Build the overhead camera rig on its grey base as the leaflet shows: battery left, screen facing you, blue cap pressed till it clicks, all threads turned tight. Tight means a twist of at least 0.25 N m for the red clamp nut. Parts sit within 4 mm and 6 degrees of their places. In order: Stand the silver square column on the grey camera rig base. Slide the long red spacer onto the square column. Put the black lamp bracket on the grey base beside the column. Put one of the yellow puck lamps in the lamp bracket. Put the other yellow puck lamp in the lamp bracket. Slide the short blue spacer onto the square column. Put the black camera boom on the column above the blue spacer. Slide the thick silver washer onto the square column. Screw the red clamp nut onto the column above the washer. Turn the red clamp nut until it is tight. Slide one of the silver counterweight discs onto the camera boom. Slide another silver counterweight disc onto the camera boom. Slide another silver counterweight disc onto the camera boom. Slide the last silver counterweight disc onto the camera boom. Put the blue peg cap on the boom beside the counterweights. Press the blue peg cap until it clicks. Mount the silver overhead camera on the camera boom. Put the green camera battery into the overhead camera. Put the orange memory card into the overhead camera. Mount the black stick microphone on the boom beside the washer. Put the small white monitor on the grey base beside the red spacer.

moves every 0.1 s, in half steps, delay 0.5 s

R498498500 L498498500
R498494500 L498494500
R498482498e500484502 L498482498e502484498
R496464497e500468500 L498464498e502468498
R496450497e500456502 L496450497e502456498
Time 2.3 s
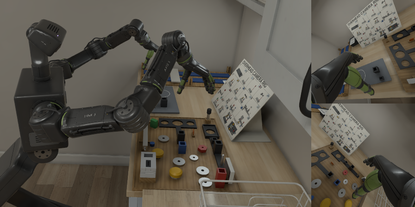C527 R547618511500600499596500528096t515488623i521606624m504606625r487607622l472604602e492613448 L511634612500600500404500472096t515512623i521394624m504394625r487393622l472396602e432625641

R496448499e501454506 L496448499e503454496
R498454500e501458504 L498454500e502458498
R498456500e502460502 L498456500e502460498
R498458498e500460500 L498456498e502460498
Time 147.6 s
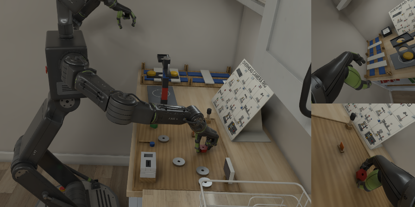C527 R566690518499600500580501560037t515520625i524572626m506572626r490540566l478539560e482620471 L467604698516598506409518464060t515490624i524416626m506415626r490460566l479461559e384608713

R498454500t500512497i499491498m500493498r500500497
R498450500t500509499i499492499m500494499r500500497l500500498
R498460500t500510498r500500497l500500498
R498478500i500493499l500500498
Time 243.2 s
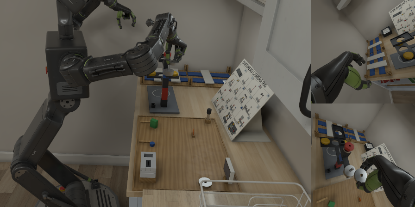C527 R530617591497600499566503576042t515517624i524574625m506575625r490543556l478542551e497587497 L467605698516598506409517464060t515490624i524416626m506415626r490460566l479461559e384609713

hold
hold
hold
hold
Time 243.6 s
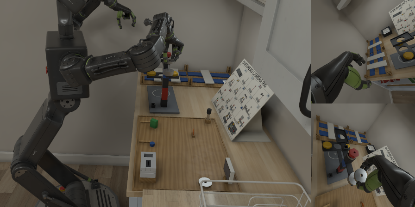C527 R528619597498600499566502576042t515517624i524574625m506575625r490543556l478542551e500586504 L467604698516598506409517464060t515490624i524416626m506415626r490460566l479461559e385609713

R499498494
hold
R499498496
hold
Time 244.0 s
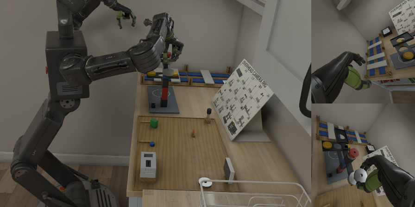C527 R528619597498600499565502576042t515517624i524574625m506575625r490543556l478542551e500586504 L467604698516598506409518464060t515490624i524416626m506415626r490460566l479461559e384609713

hold
R496500499
R494504499500502502500
R494506499
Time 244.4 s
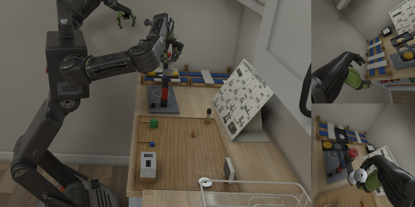C527 R528620597498600499565502576042t515517624i524574625m506575625r490543556l478542551e500586503 L467604698516598506409518464060t515490624i524416626m506415626r490460566l479461559e384609713

R496508497500500502500
R498508498
R499508496
R499508496
R499508496
R498510498
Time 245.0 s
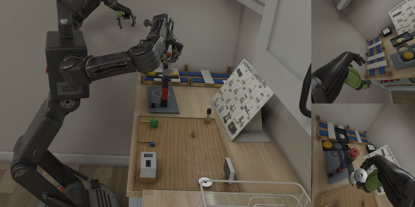C527 R527621597497600499566503575042t515517624i524574625m506575625r490543556l478542551e500587504 L467604698516598506409518464060t515490624i524416626m506415626r490460566l479461559e384609713

R498510498
R498508498
R498508498e498498498
R496508497
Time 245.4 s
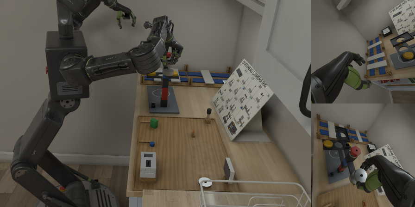C527 R527623597496600499566503575042t515517624i524574625m506575625r490543556l478542551e500588504 L467604698516598506409517464060t515490624i524416626m506415626r490460566l479461559e384609713

R496508497
R499510496
R499510496
R498508498
